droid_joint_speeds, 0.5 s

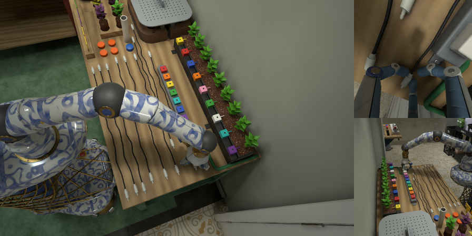R joints 14 63 -20 63 21 58 -34, 610 -244 -1, 0 0 -100, 100 -1 0, 20, tips 0 -17 132, 16 9 132, -16 9 132. Torso joints 505. Base. Camera 379 -404 929, 23 36 -90, 93 -35 9

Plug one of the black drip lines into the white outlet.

[0.00, 0.00, 0.00, 0.00, 0.00, 0.00, 0.00, 0.90, 0.000, -0.004, 0.000, -0.011, -0.008, 0.001, -0.002, 0.001, 0.001, 0.000, 0.000, 0.000, 0.000]
